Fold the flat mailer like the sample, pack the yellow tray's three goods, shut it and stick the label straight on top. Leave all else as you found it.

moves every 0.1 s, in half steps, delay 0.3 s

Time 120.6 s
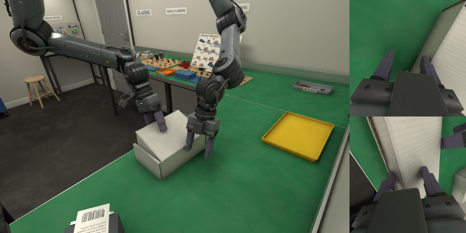C530 R480598395529591469563458435061e388512408 L514608373482597482415494552060e553517453

R494504512512500511500
R491506519516500516500
R490506521516500516500 L498500501
R491506519518500515500
R489506515518500515500
R489508512515500514500
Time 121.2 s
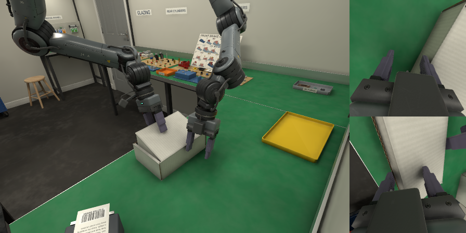C530 R479599396523594476565467432064e390512409 L514608373482597482415494552060e553517453

R489510512515500514500
R490510510515500514500
R491510509515500514500
R495514506515500514500
R496516505512500511500
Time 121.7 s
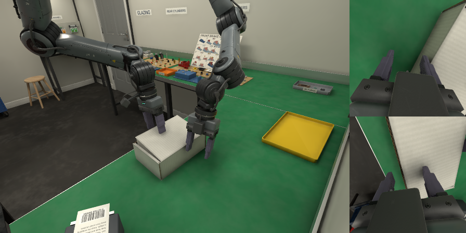C530 R476601400511599489568485429064e394514411 L514608373482597482415494552060e553517453

R497510502506500505500
R498504501
R498502501501500502500
hold
hold
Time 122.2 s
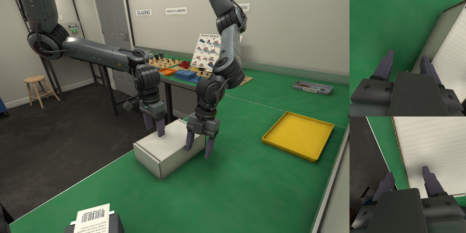C530 R475604401501600500569500428064e398516411 L514608373482597482415494552060e553517453

R496474498500500500476 L503468498
R492446489497502500500 L506436498502500499460
R480434458484508491500e468496471 L507418510503500498460e522488507
R465438429470512482500e437468500 L500416532503500498460
R449458409463516479500e414456492 L489440564503500498460
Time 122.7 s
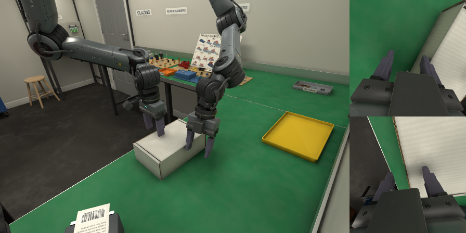C530 R475603401500600500569500428064e398517409 L514608373482597482415494552060e554517454

R442478396461518479500 L481468591503500498460
R442484389458518478500e414462429 L480480597
R442484392460516477500e425462423 L481484591502500499500
R441484390460516477500e438460436 L484488572503500498500
R439484391460518477500e452464448 L488492550
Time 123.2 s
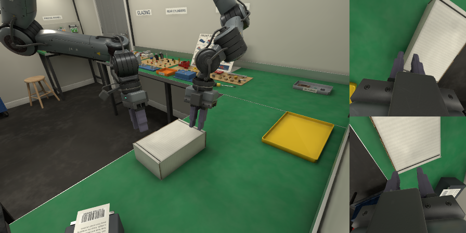C530 R464588382513596474558471424040e381510402 L513588385484597484415495552019e559515463

R440488393460518477500 L494496523
R443498398461516479500 L499500508
R456528409462516478500
R471558427462516478500
R488572455466516480500e571560546
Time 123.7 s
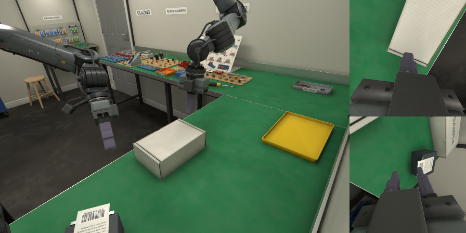C530 R449585354524577441538437433040e365500385 L510585402486598485415495552000e561513476

R498572477472514485500
R503562491485506493500
R503546493
R499524496
hold
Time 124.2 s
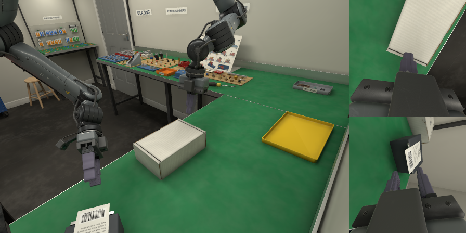C530 R441599334525544414512410458040e378510391 L509585402485598485415495552000e561513476

hold
hold
hold
hold
R503498481500502500500
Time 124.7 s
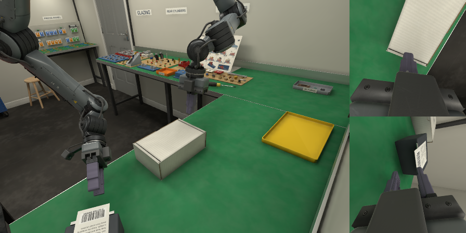C530 R441605333525543413512410459040e383514392 L509585402485598485415495552000e561513476

R510498462
R513498449
R513500452
R510500459
R508500470
R504500485
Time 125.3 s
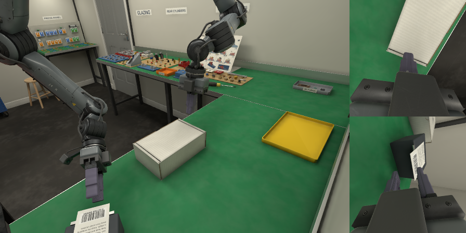C530 R443605326525543413511410459040e384515388 L509585402485598485415495552000e561513476

hold
hold
R500500500500500500460
hold
hold
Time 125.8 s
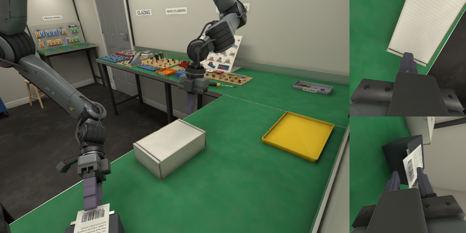C530 R445605320525543413512410459040e384516385 L509585402485598485415495552000e561513476

hold
hold
hold
hold
hold
R500496500503500500500
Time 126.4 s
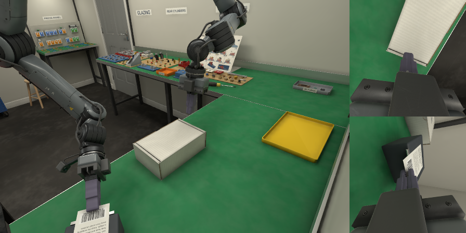C530 R445604320525542413511409459004e384516385 L509585402485598485415495552000e561513476

R500478500
R498460501
R498440504
R498428504
R502426499
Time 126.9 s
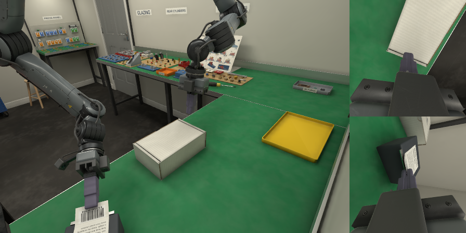C530 R445601319525541412511409460000e383514385 L509585402485598485415495552000e561513476

R502430499
R500440500
R499458498
R500482500
R500496500
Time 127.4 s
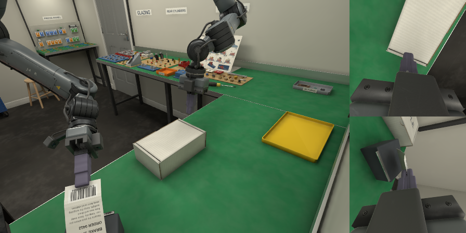C530 R445583320525543413512410459000e371506383 L509585402485598485415495552000e561513476

hold
hold
R514500527500494500500
R531500559500486500500e504504512
R543502582500482500500e505504518
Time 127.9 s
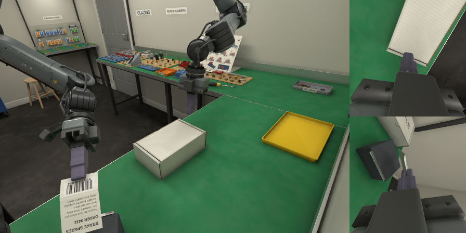C530 R445577320525543413511410459000e369504382 L509585402485598485415495552000e561513476

R548500593497480500500
R551498601499478498500
R553500604500476500500
R554500601500476500500 L500500500
R553498600500476500500
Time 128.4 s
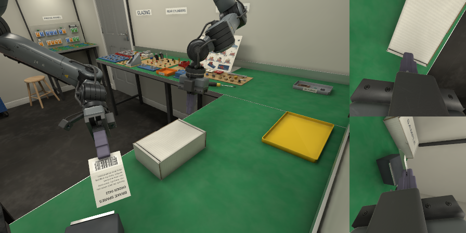C530 R455577339537542417517409462000e370505387 L509585402485598485415495552000e561513476

R551498601500476500500
R549500602500478500500
R552502603500478500500
R554506599500480500500
R554520584500488500500
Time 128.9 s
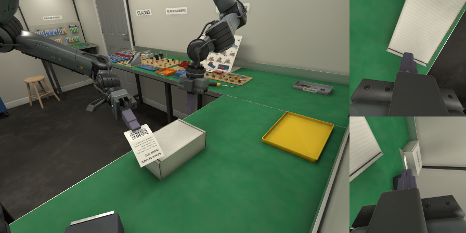C530 R468577365553542427525409466000e373506396 L509585402485598485415495552000e561513476

R553534568
R546534548
R533530533 L498502497
R514532517 L479512480
R500534507 L459526463
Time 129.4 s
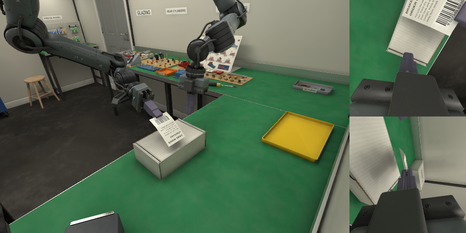C530 R484582391563542434529409470000e384510407 L510585402485598485415495552000e561513476

R492534503 L443534447
R491532509 L437540441
R488530511 L442546445
R486530512 L455550456
R489532512 L476548476
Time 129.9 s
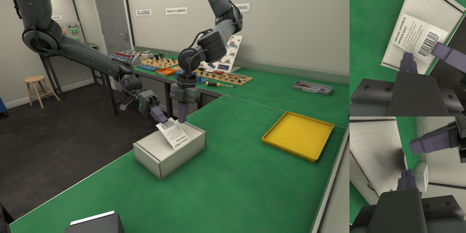C530 R486591395563542434529409470000e393513412 L500591393485598486415495552000e555517469

R492528510500498500514 L493540493
R496516505 L501524502
R500504503500500500500 L503510500500500500500
R500498503
L503506500500500500500
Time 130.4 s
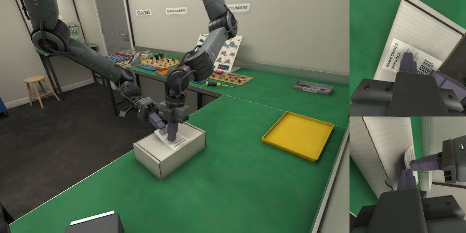C530 R483599398563542435529409470000e398514415 L491602385485598486415495552000e547520458

hold
hold
hold
R497498502 L500498500
R479494515 L496482505
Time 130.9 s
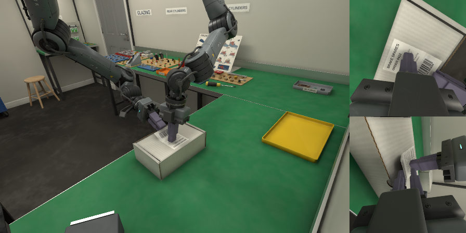C530 R483599398563542435529409470014e399514415 L492603385485598486415494552000e547521458

R459488526 L488468514e503500508
R446474503e450484484 L475476527
R441462468500500500536 L466492536
R439458447 L460502537
R441462446 L465506537
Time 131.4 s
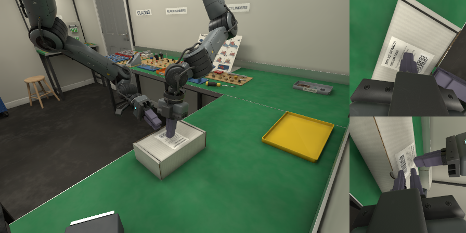C530 R479597401563542435529409470014e396512417 L490599387485598486415494552000e547521459

R442466445 L477520526
R443468442 L491526511
R443470442 L505492504
R447474449 L517450510500500500540
R460480460 L542438525500500500540e520492535
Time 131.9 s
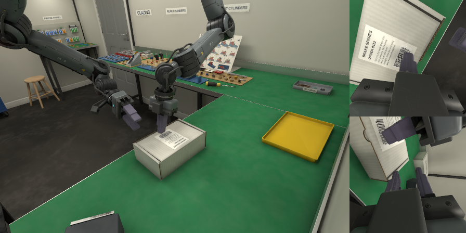C530 R461586388563542435529409470044e376505404 L481602396485598486415495552000e546521464

R472486471 L566444535500500500540
R487492485 L585454541500500500540
L585464545501500502540
L583470545503500500540
L576472539
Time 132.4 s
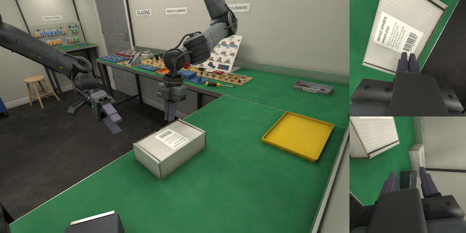C530 R449580376563542435529409470050e364498392 L492589402485598485415495552013e551520471

L559478529500500500500
L541484520
L520492511
hold
hold
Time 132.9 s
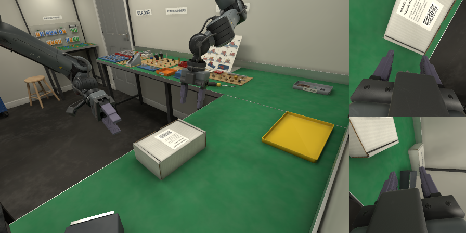C530 R449580376563542435529409470050e364497392 L512581412485598486415494552061e563510485

hold
L479512483500500500460
L453522464500500500460
L434530451500500500460
L426534447
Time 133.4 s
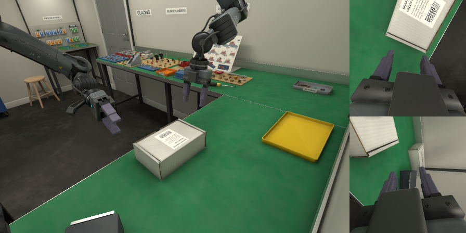C530 R449580376563542435529409470050e364497392 L513581413485598486415494552061e564508487

L424536443499500498500e451534437
L426540447499500498460e458526439
R500500500 L443550457500500500469
L461558471
L482552485
